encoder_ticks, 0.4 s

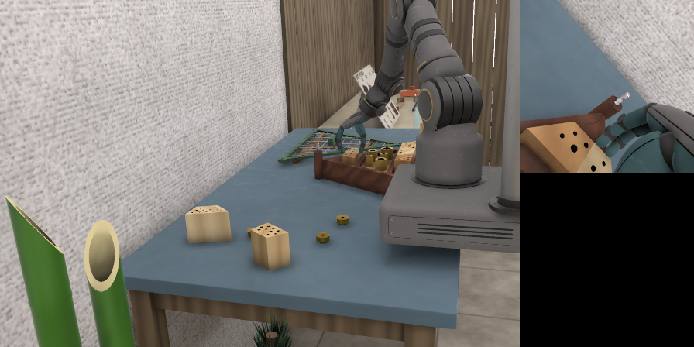R joints 59 35 -8 102 62 43 -112, 337 -366 87, 1 -1 -100, 100 -1 1, 39, tips 13 13 105, 20 64 106, 5 64 105. Torso joints 583. Base. Camera 19 1157 491, 36 -89 -28, -93 -35 -8
2720,2445,1959,3214,2757,2539,769,39,13,13,105,20,64,106,5,64,105,583,0,0,2048

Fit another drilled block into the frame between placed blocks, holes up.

2534,2258,1999,3428,2859,2218,1038,60,12,3,105,20,76,106,5,76,105,583,0,0,2048
